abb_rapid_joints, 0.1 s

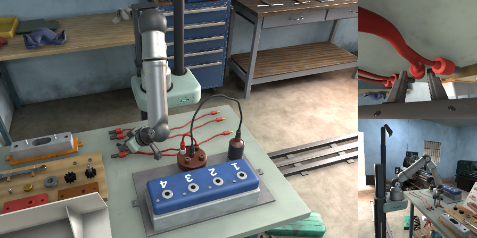R joints 12 43 0 111 -43 68 -23, 387 -217 22, -55 -53 -64, 69 -72 0, 31. Torso joints 527. Base. Camera 1272 -255 819, -76 23 -61, 29 96 -1
MoveAbsJ [12.1,42.8,0.2,110.7,-43.3,67.8,-23.4], vmax, fine, tool0;
g_MoveTo 31.4;
Set_torso [527.3];
Set_base [0.0,0.0,0.0];

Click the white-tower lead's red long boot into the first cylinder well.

MoveAbsJ [11.6,43.3,0.4,110.9,-43.2,67.4,-22.7], vmax, fine, tool0;
Set_base [0.0,0.1,0.0];
